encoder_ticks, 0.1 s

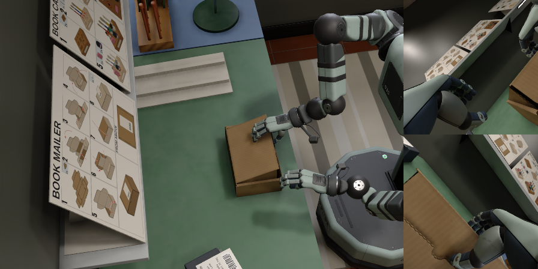R joints 126 -12 46 114 70 36 44, 527 -24 104, 44 -2 -90, 89 -10 44, 59, tips 12 2 104, 18 74 105, 3 75 105, -10 73 102. L joints 121 46 7 133 -71 39 -110, 512 175 158, 72 -27 -64, -60 22 -77, 34, tips 13 -16 104, 17 -63 105, 4 -62 105, -11 -63 102. Torso joints 618. Base. Camera 833 936 1653, -6 -55 -83, -98 21 -7
3486,1913,2573,3345,2840,2463,2550,59,12,2,104,18,74,105,3,75,105,-10,73,102,3424,2575,2130,3565,1242,2496,797,34,13,-16,104,17,-63,105,4,-62,105,-11,-63,102,618,0,0,2048

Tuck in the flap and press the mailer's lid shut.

3511,1980,2606,3341,2768,2376,2434,59,13,2,104,18,75,105,3,76,105,-11,73,102,3425,2575,2130,3566,1242,2497,798,34,13,-16,104,17,-63,106,4,-62,105,-11,-63,102,618,0,0,2048
